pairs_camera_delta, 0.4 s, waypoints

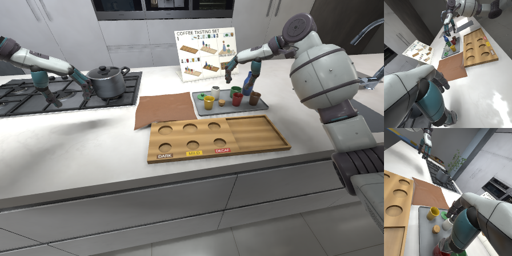R 202 -201 660, -13 64 76, -89 -42 20, 62, tips 21 17 154, 30 99 155, 6 99 155. L -425 -104 533, 0 74 67, -81 39 -43, 64, tips 22 -16 153, 30 -101 154, 6 -100 154. Base. Head 0 42. Camera 1359, 0 -74 -67

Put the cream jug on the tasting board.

R: position x=-75 y=-43 z=+82 rotation rx=-6.7 ry=-6.0 rz=-16.7 grip=+1 thumb thumb_x=+0 thumb_y=+0 thumb_z=+0 index index_x=+0 index_y=+0 index_z=+0 middle middle_x=+0 middle_y=+0 middle_z=+0 | L: position x=+0 y=+1 z=+1 rotation rx=-0.2 ry=+0.1 rz=+0.0 grip=-1 thumb thumb_x=+0 thumb_y=+0 thumb_z=+0 index index_x=+0 index_y=+0 index_z=+0 middle middle_x=+0 middle_y=+0 middle_z=+0 | base forward=+0 left=+0 turn_left=+0.0
